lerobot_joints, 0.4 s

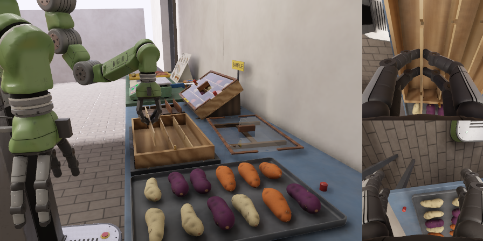R joints 60 -20 67 62 126 140 -24, 275 -538 145, 0 0 -100, 0 100 0, 126, tips 18 -74 147, 18 74 147, -18 74 147, -18 -74 147. L joints -32 2 28 81 123 147 -20, 428 -27 107, -4 -2 -100, 99 12 -4, 0, tips 19 4 146, 18 -8 146, -18 -7 145, -18 5 145. Torso joints 790. Base. Camera 489 -951 398, 6 95 -31, 100 -8 -4
{"right_j1.pos": 60.2, "right_j2.pos": -19.6, "right_j3.pos": 66.9, "right_j4.pos": 61.5, "right_j5.pos": 126.0, "right_j6.pos": 140.1, "right_j7.pos": -24.3, "right_grip.pos": 100, "right_thumb_x.pos": 18.4, "right_thumb_y.pos": -73.9, "right_thumb_z.pos": 146.7, "right_index_x.pos": 18.4, "right_index_y.pos": 73.7, "right_index_z.pos": 146.7, "right_middle_x.pos": -18.4, "right_middle_y.pos": 73.7, "right_middle_z.pos": 146.7, "right_ring_x.pos": -18.4, "right_ring_y.pos": -73.7, "right_ring_z.pos": 146.7, "left_j1.pos": -31.6, "left_j2.pos": 1.8, "left_j3.pos": 28.0, "left_j4.pos": 81.3, "left_j5.pos": 122.6, "left_j6.pos": 147.2, "left_j7.pos": -20.3, "left_grip.pos": 0, "left_thumb_x.pos": 18.7, "left_thumb_y.pos": 4.4, "left_thumb_z.pos": 145.6, "left_index_x.pos": 18.4, "left_index_y.pos": -8.0, "left_index_z.pos": 145.6, "left_middle_x.pos": -18.4, "left_middle_y.pos": -7.5, "left_middle_z.pos": 145.5, "left_ring_x.pos": -18.4, "left_ring_y.pos": 5.1, "left_ring_z.pos": 144.9, "t1.pos": 789.8, "forward.pos": 0.0, "left.pos": 0.0, "turn_left.pos": 0.0}

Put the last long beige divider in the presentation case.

{"right_j1.pos": 60.3, "right_j2.pos": -19.6, "right_j3.pos": 67.0, "right_j4.pos": 61.5, "right_j5.pos": 126.0, "right_j6.pos": 140.1, "right_j7.pos": -24.3, "right_grip.pos": 100, "right_thumb_x.pos": 18.4, "right_thumb_y.pos": -73.8, "right_thumb_z.pos": 146.7, "right_index_x.pos": 18.4, "right_index_y.pos": 73.6, "right_index_z.pos": 146.7, "right_middle_x.pos": -18.4, "right_middle_y.pos": 73.6, "right_middle_z.pos": 146.7, "right_ring_x.pos": -18.4, "right_ring_y.pos": -73.6, "right_ring_z.pos": 146.7, "left_j1.pos": -31.2, "left_j2.pos": 2.3, "left_j3.pos": 26.1, "left_j4.pos": 81.7, "left_j5.pos": 125.1, "left_j6.pos": 144.7, "left_j7.pos": -18.6, "left_grip.pos": 0, "left_thumb_x.pos": 18.7, "left_thumb_y.pos": -32.6, "left_thumb_z.pos": 116.5, "left_index_x.pos": 18.4, "left_index_y.pos": 41.8, "left_index_z.pos": 98.5, "left_middle_x.pos": -18.4, "left_middle_y.pos": 41.7, "left_middle_z.pos": 98.4, "left_ring_x.pos": -18.4, "left_ring_y.pos": -41.0, "left_ring_z.pos": 101.9, "t1.pos": 789.8, "forward.pos": -0.1, "left.pos": 0.1, "turn_left.pos": 0.0}
